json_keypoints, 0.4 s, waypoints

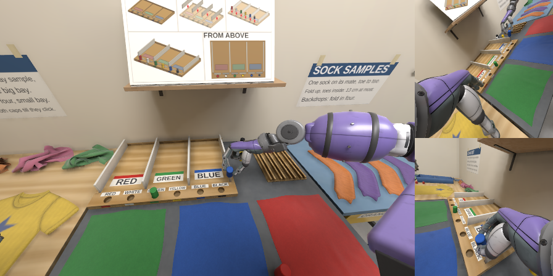R 428 -268 116, -7 42 -90, 92 38 11, 18, tips 15 29 124, 24 63 125, 6 61 125, -10 42 57. L 400 300 203, 0 0 -100, -64 77 0, 96, tips 15 12 123, 21 -106 124, 4 -106 125, -13 -107 122. Base. Head -28 36. Camera 174 -41 493, 71 -38 -59, -47 -88 0
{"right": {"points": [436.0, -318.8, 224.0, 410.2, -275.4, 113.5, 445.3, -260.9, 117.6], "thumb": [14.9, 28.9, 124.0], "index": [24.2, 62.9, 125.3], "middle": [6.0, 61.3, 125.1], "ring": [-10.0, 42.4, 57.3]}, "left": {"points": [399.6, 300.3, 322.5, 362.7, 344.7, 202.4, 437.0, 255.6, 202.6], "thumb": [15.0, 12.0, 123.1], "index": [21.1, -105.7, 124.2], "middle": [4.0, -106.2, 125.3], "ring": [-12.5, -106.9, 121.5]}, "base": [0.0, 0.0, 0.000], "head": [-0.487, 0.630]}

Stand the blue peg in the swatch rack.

{"right": {"points": [429.6, -295.0, 201.9, 420.0, -215.4, 111.9, 443.1, -214.8, 112.9], "thumb": [15.9, 36.0, 123.0], "index": [22.7, 59.1, 124.3], "middle": [6.3, 57.2, 123.3], "ring": [-10.0, 42.5, 57.3]}, "left": {"points": [399.5, 300.2, 322.3, 362.6, 344.6, 202.1, 436.9, 255.5, 202.4]}}
